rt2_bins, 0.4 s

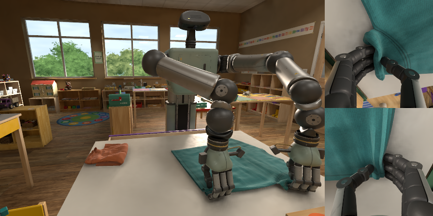R 642 -119 798, 0 -1 -100, 99 13 0, 20, tips 0 -19 144, 23 18 146, 0 18 147, -23 19 146. L 667 172 796, 0 1 -100, -91 42 1, 11, tips 0 12 141, 23 -17 145, 0 -16 145, -23 -16 145. Base. Camera 1040 -358 1167, -96 18 -23, 18 98 0

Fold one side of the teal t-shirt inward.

0 124 127 128 128 128 128 236 128 132 128 128 123 128 128 125 128 128 124 128 123 130 128 128 128 128 255 128 125 127 128 131 128 128 131 128 128 131 128 128 128 128
